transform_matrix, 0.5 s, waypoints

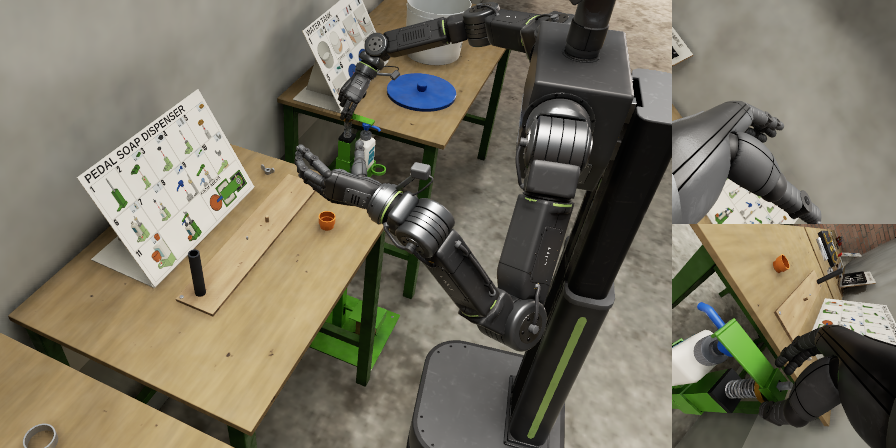R 577 -357 960, 31 -4 -95, 13 99 0, 39, tips 13 13 105, 20 65 106, 6 65 105, -8 34 51, -18 33 46. L 429 366 1350, 55 -82 16, -83 -56 -6, 81, tips 13 10 103, 18 -89 104, 3 -89 105, -11 -90 102, -24 -88 86. Base. Camera 208 1167 1934, 19 -72 -67, -96 -27 3
right matrix: -0.942 0.127 0.312 0.577 0.122 0.992 -0.036 -0.357 -0.314 0.004 -0.949 0.960; gripper: 0.039; thumb: 0.013 0.013 0.105; index: 0.020 0.065 0.106; middle: 0.006 0.065 0.105; ring: -0.008 0.034 0.051; little: -0.018 0.033 0.046
left matrix: -0.139 -0.826 0.546 0.429 0.100 -0.561 -0.822 0.366 0.985 -0.060 0.161 1.350; gripper: 0.081; thumb: 0.013 0.010 0.103; index: 0.018 -0.089 0.104; middle: 0.003 -0.089 0.105; ring: -0.011 -0.090 0.102; little: -0.024 -0.088 0.086
base: 0.000 0.000 0.000

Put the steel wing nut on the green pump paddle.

right matrix: -0.940 0.131 0.315 0.570 0.125 0.991 -0.041 -0.356 -0.317 0.001 -0.948 0.984; gripper: 0.040; middle: 0.005 0.065 0.105; ring: -0.008 0.034 0.054; little: -0.018 0.033 0.049
left matrix: -0.140 -0.826 0.546 0.429 0.101 -0.561 -0.822 0.366 0.985 -0.060 0.161 1.350
